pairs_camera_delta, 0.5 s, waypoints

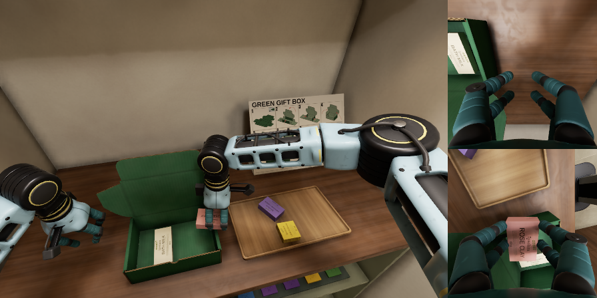R -16 187 583, 0 79 61, -4 61 -79, 47, tips 18 -31 131, 19 32 131, -19 32 131, -19 -31 131. L -346 214 525, -4 68 74, -98 13 -18, 28, tips 19 22 131, 19 -22 131, -19 -22 131, -19 22 131. Base. Head -13 38. Camera 1442, 0 -79 -61

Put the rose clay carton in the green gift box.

R: position x=-68 y=+55 z=+27 rotation rx=+0.1 ry=-12.1 rz=-9.0 grip=-15 thumb thumb_x=+0 thumb_y=+11 thumb_z=-2 index index_x=+0 index_y=-18 index_z=-4 middle middle_x=+0 middle_y=-18 middle_z=-4 ring ring_x=+0 ring_y=+17 ring_z=-4 | L: position x=-1 y=+0 z=+0 rotation rx=+0.1 ry=+0.0 rz=+0.0 thumb thumb_x=+0 thumb_y=+0 thumb_z=+0 index index_x=+0 index_y=+0 index_z=+0 middle middle_x=+0 middle_y=+0 middle_z=+0 ring ring_x=+0 ring_y=+0 ring_z=+0 | base forward=+0 left=+0 turn_left=+0.0
